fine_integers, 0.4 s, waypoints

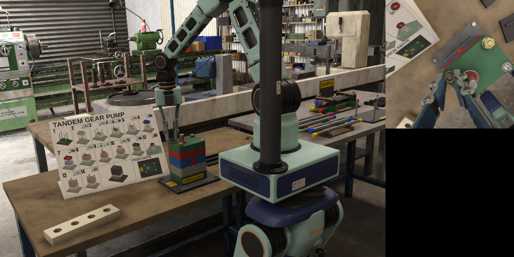R 465 101 194, -1 0 -100, -46 -89 1, 17. Base. Camera -723 800 608, 80 -54 -27, -57 -82 -5
46547,10109,19365,30452,-7468,-71,1663,0,0,0

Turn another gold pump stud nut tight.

46542,10115,19372,23731,-20497,-2,1380,11,13,0
